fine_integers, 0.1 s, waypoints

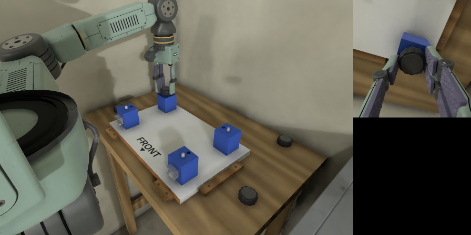R 708 248 104, 0 0 -100, -8 100 0, 38. Base. Camera 214 -207 410, 65 54 -54, 63 -78 -2
70805,24769,10447,-1271,31367,-16,3804,0,0,0

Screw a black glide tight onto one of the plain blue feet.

70856,24796,10386,-1325,31369,-18,2859,-1,29,3
